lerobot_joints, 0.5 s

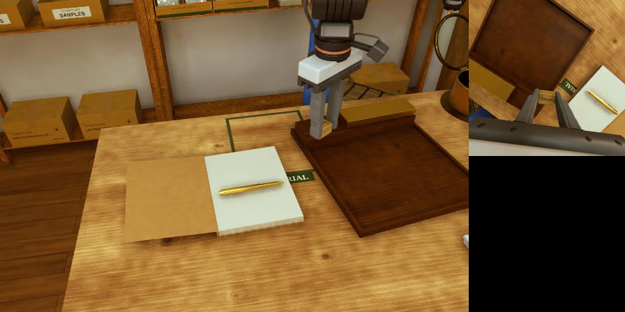R joints -27 -4 88 1 96 -51, 700 152 92, -1 1 -100, 98 -21 -2, 39. Camera 1325 421 587, -58 -48 -65, -61 79 -4
{"j1.pos": -27.0, "j2.pos": -4.0, "j3.pos": 88.3, "j4.pos": 0.7, "j5.pos": 96.2, "j6.pos": -50.5, "grip.pos": 30}

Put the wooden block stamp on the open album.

{"j1.pos": -15.4, "j2.pos": 2.2, "j3.pos": 81.8, "j4.pos": 0.0, "j5.pos": 96.2, "j6.pos": -62.2, "grip.pos": 23}
